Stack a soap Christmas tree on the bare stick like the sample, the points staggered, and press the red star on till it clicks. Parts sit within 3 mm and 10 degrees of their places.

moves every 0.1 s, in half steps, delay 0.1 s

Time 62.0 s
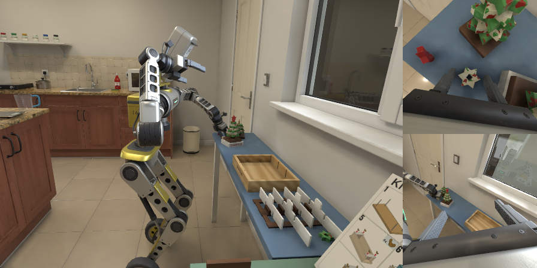C516 R496513509575529560566458438110e463556436 L547624650540588526554501416065e482554690

hold
L500500500500500500460
L500500500500500500460
L500500500500500500460
L500500500500500500490
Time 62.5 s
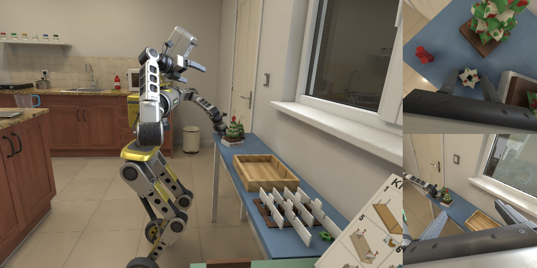C516 R496513509575529560566458438110e463556436 L547625650540588526554500416049e482554690

L499498498500500500490
L495482497500500500490
L495462497
L507438502500502500500
L524420509500504500500
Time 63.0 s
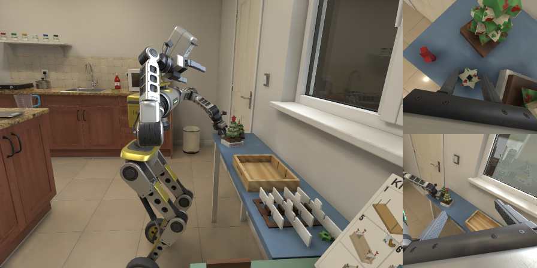C516 R496513509575529560566458438110e463556436 L546622650540588526554500416049e481554690

L537412515500506500500
L548412522500508500500
L556414528500510500500
L560418529500510500500
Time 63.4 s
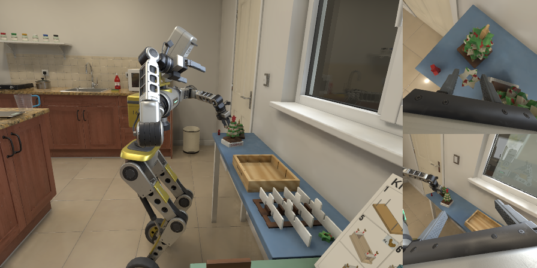C516 R496513509575529560566458438110e463556436 L553603653541588524550500414049e480550691

L560434529500508500500
Re500498500 L559454528502506499500e526486490
L554480525
L545500521500502497500
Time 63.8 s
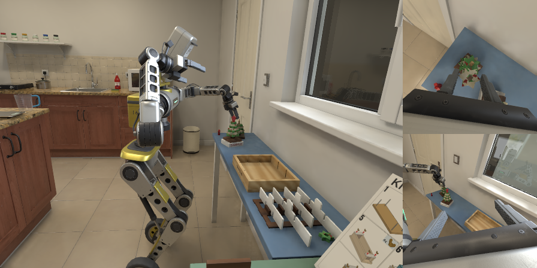C516 R496513509575529560566458438110e463556436 L565589659542588522545500411049e485548689

L529508515
L515506508
L505502503500500500500
hold
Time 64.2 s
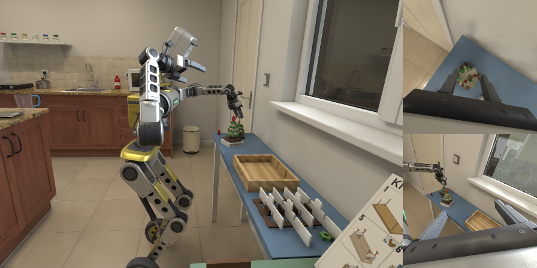C516 R496513509575529559566458438110e463556436 L573589663543588521544500410049e488548688

hold
hold
L500504497
L499510496
L499516496
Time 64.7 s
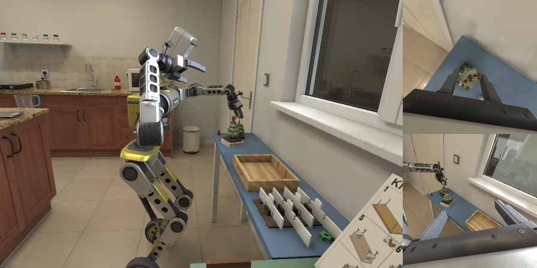C516 R496513509575529560566458438110e463556436 L573589663543588521544500410049e488548688

L500520500
L500522500
L500522500
L500526500
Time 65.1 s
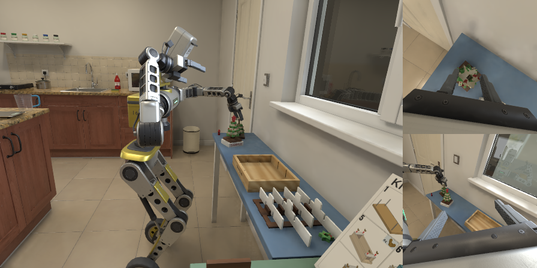C516 R496513509575529560566458438110e463556436 L573593662543588521544500410049e488549688

L500530500
L500524500
L500516500502502499515
hold
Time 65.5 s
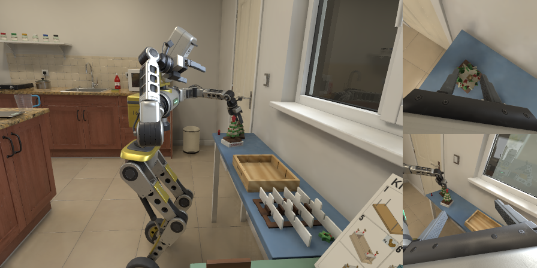C516 R496513509575529560566458438110e463556436 L573599662543588521544500410049e488550688

L500502500499500498500
hold
hold
hold
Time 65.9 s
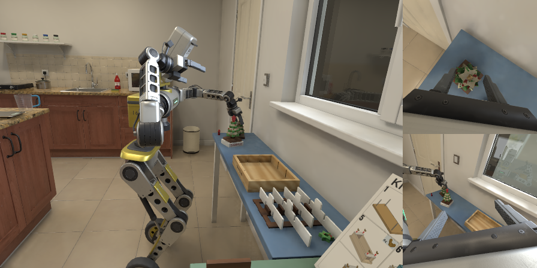C516 R496513509575529560566458438110e463556436 L573600662544587521543500410064e487550688

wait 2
L495482497
L490460495
L483436493498496504500
L478422490495492510486
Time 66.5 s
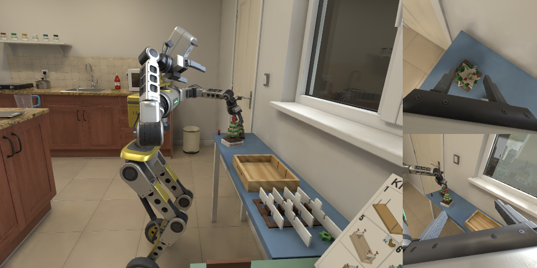C516 R496513509575529560566458438110e463556436 L573597662544587521543500410064e487549688

L475412487490488516500
L471408488487482522500
L468408488486480526500
L467412489486480526500e531462481
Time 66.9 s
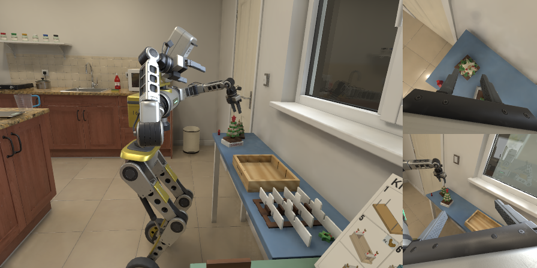C516 R496513509575529560566458438110e463556436 L568580660535592519550499413050e490545687

L469426495489484521500e519466486
L470446502493488514500e509478492
L474476510497494508500e494494502
L478496514e482504510
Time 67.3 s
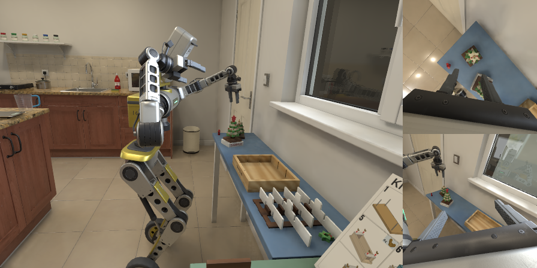C516 R496513509575529560566458438110e463556436 L560561658517598513561500421050e495539684

L486504512500498500500e488508508
hold
hold
hold
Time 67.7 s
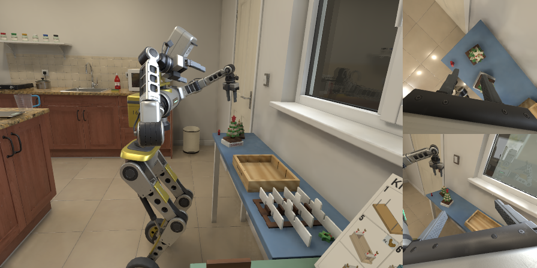C516 R496513509575529560566458438110e463556436 L557561660516598513562500422050e493540685

hold
B500500496
B500500488
B500500479
B500500470
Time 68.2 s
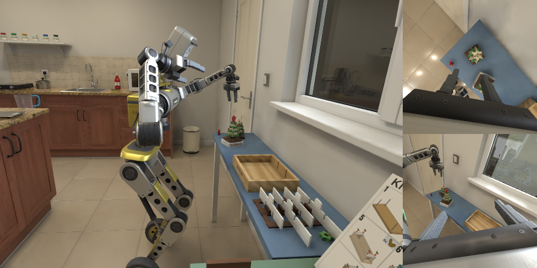C516 R496513508575529559565458437110e461556435 L558561659516598513562500421050e494540684

B500500462
R499500498 L502500499 B500500454
B500500447
B500500441
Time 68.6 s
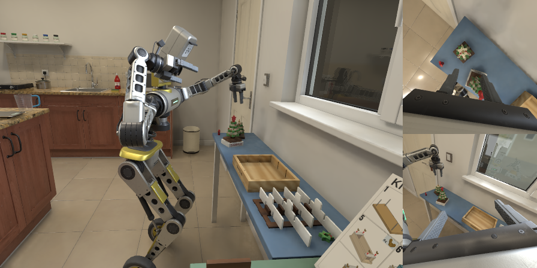C516 R489513502582529550558458430110e447556434 L568561645517598511552500415050e507540678

L500500500500502500500 B500500435
B500500429
L500500497 B500500425
B500500422
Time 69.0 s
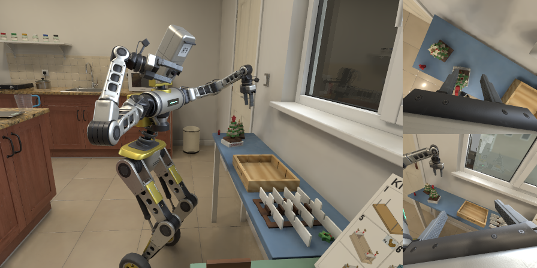C516 R478513495589529536545458422110e422556435 L580561623518598508537500407050e528540663

B500500420
B500500418
B500500417
B500500418
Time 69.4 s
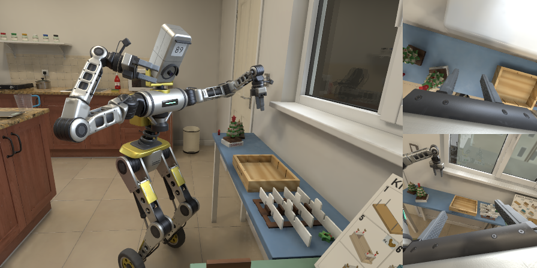C516 R458513488595529511523458412110e391557444 L590561584520598503511500401050e549540639

B500500419
B500500421
B500500424
B500500429
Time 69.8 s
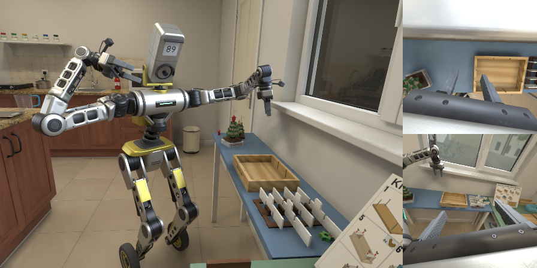C516 R438513487595529487501458409110e364557460 L590561547520598498486501401050e564540611

B500500434
B500500439
B500500446
L501500502 B500500453
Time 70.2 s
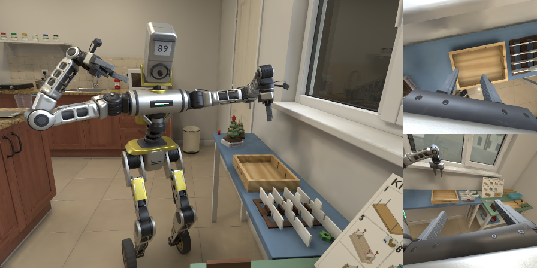C516 R424513488591529470484458411110e344556478 L584561521519598494469501405050e570540586

B500500460
B500500468
B500500477
L501500502 B500500486
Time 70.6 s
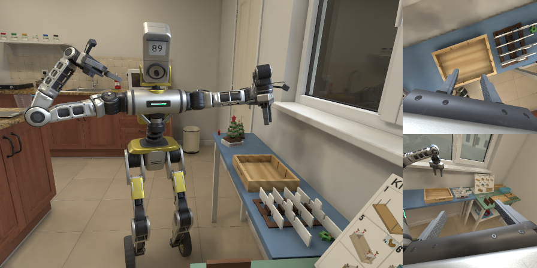C516 R413513492586529457472458414110e334556490 L577561501518598491455501411050e572540570

R503500500 L501500504500498500500 B501500494
B506500497
B516499494
B529499488
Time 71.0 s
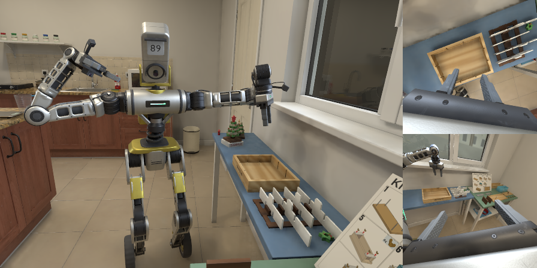C516 R412513492585529455469458415110e332556493 L575561497518598491453500412050e572540565

B540499484
B550500480
L500500497 B557499477
B562499475
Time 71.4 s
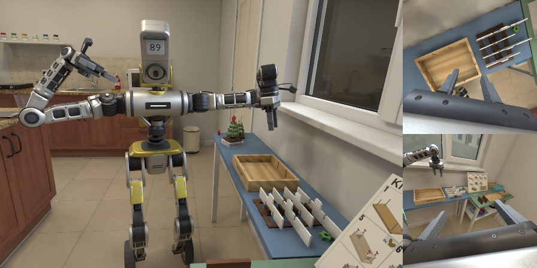C516 R413513478582529451465457416110e333556483 L577561476518598490449500414050e577540544

B565498474
B565498474
R499500498 B564498474
B560499476
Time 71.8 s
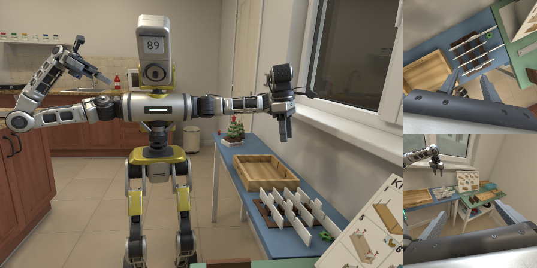C516 R414513454578529445459458419110e335556465 L577561439517598489443501418050e582540507

B553499478
B545499482
B535499486
B524500490
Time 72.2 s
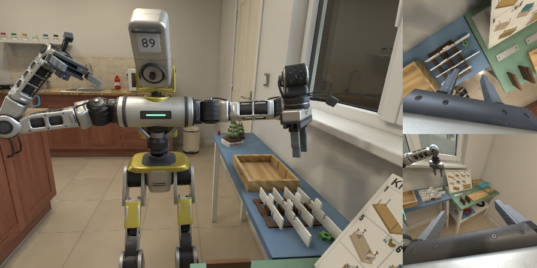C516 R414513435575529441454458422110e335556449 L575561410516598488438501421050e585540475

B512500495
hold
hold
L501500502
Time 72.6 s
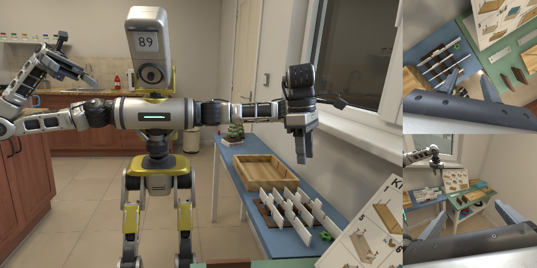C516 R413513427574529439452458423110e335556445 L574561398516598488436501423050e585540466

hold
hold
hold
L511516501500498500500
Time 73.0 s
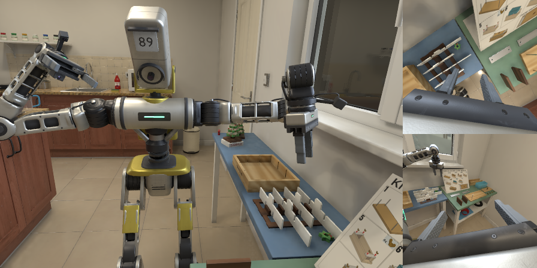C516 R413513427574529439452458423110e335556445 L574561399516598488436501423050e585540467

L523536501500492500500
L532556504500482500500
L541566504501472502500
L546574504500464503500
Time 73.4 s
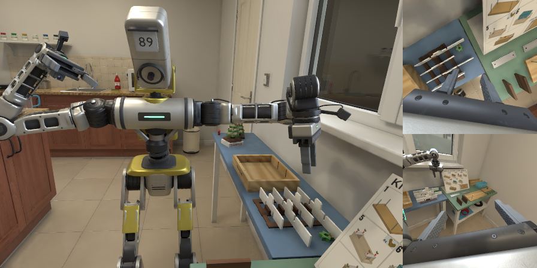C516 R413513427574529439452458423110e335556445 L580570399517598489444501417050e586542469

L548576506498462501500
L548576506500462500500
L546576504501462502500
L546578504500462503500
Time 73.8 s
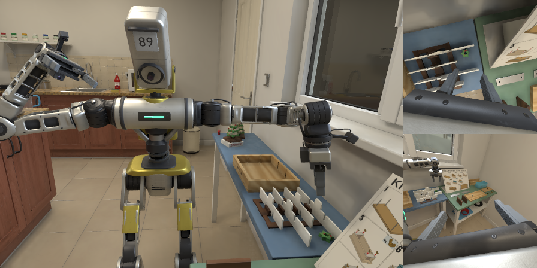C516 R413513427574529439452458423110e335556445 L590586400518598495469500405050e587546473

L545578506498462501500
L542578506500466500500
L535576504500470500500
L523566501500482500500
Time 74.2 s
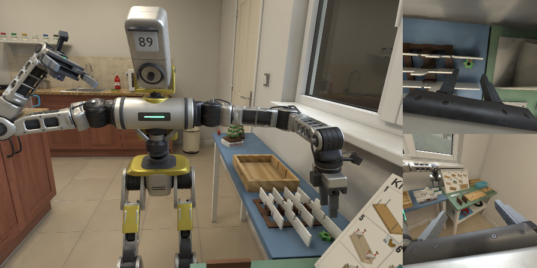C516 R413513427574529439452458423110e335556445 L598601401517598499493500400050e588550474

L511550501500492500500
L503526500
L500508500
hold
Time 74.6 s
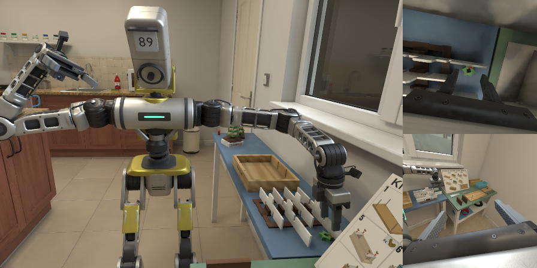C516 R413513427574529439452458423110e335556445 L602612402517598501502500400050e587552473

L500500500
L500502500
L500516500
L500530500
L500540500
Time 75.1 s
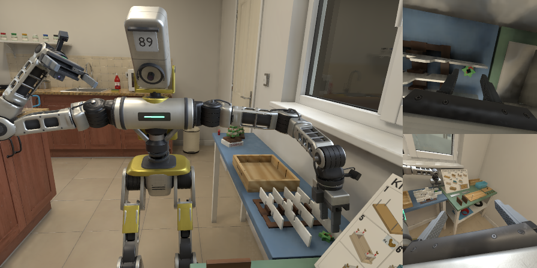C516 R413513427574529439452458423110e335556445 L601613402517598501502500400050e587552473

L500540500
L498536501
L498530501
L500522500e500496500
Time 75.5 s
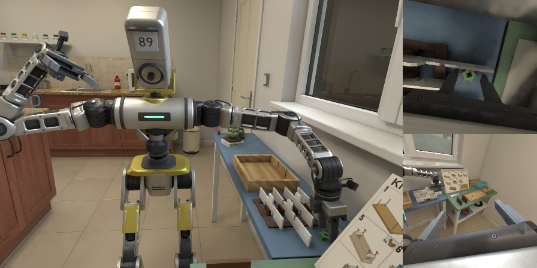C516 R413513427574529439452458423110e335556445 L601623402517598501502500400050e587554472

L500514500
L500506500
hold
hold
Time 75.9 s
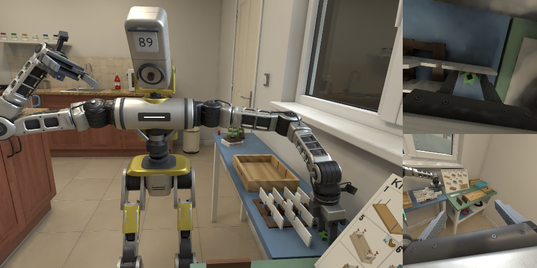C516 R413513427573529439452458423110e335556445 L601625402517598501502500400050e587554471

L500500500499500498460
L500500500499500498460
L500500500500502500460
hold
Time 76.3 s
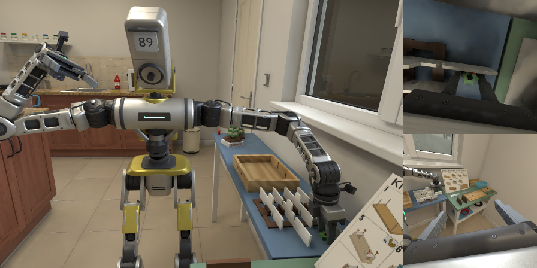C516 R413513427574529439452458423110e335556445 L601625402518598500502500400041e587554472

L500498500
L499492498
L496480498
L496460498
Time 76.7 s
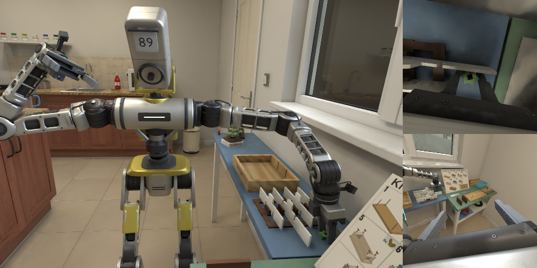C516 R413513427574529439452458423110e335556445 L601625402518598500501500400041e587553472

L496442498
L493422501
L488408508
L477406520
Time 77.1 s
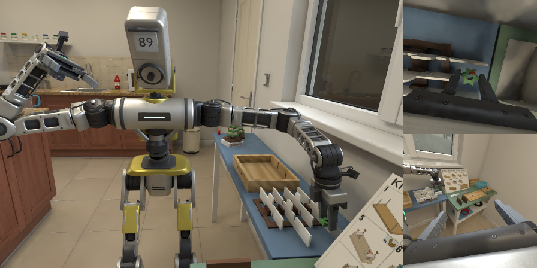C516 R413513427574529439452458423110e335556445 L600610402518598500501500400041e587551473

L465414533
L453430549
L442446561
L440460566
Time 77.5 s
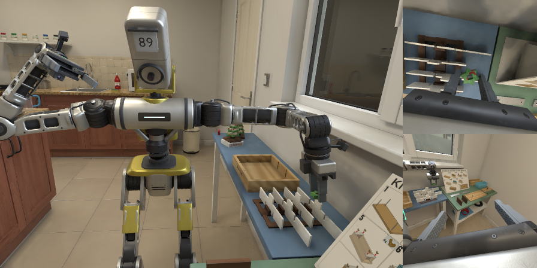C516 R413513427574529439452458423110e335556445 L591593410518598500501499400041e588548480

L445468562
L456478550
L468486536
L482494519
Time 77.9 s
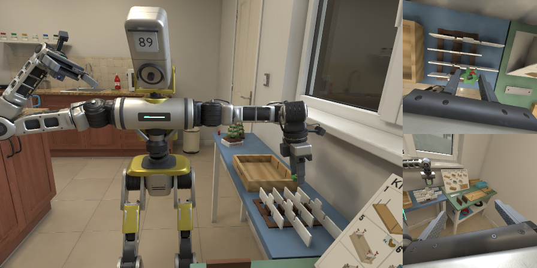C516 R413513427574529439452458423110e335556445 L581587422518598500501499400041e589548490

hold
hold
hold
B499500501
B496500506
